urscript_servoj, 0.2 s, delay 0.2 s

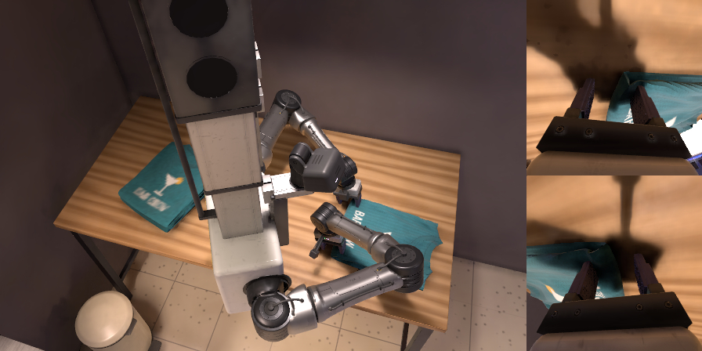R joints 91 -5 -112 117 76 -82 68, 298 80 23, 19 -12 -98, -82 53 -22, 58. L joints 76 64 -95 130 66 -70 -54, 405 254 25, 18 -11 -98, 82 -54 21, 58. Torso joints 332. Base. Camera 19 -656 1450, 5 61 -79, 98 -16 -6
servoj([1.5956, -0.0960, -1.9473, 2.0432, 1.3249, -1.4271, 1.1918]) # right
rq_move(97) # right
servoj([1.3186, 1.1171, -1.6643, 2.2666, 1.1459, -1.2280, -0.9379]) # left
rq_move(98) # left
set_torso([0.332])
set_base([0.000, 0.000, 0.0000])

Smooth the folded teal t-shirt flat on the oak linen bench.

servoj([1.6120, -0.0665, -1.9640, 2.0408, 1.3242, -1.4006, 1.1618]) # right
servoj([1.3179, 1.0742, -1.6594, 2.2275, 1.1487, -1.2298, -0.9348]) # left
set_base([0.000, 0.000, -0.0002])
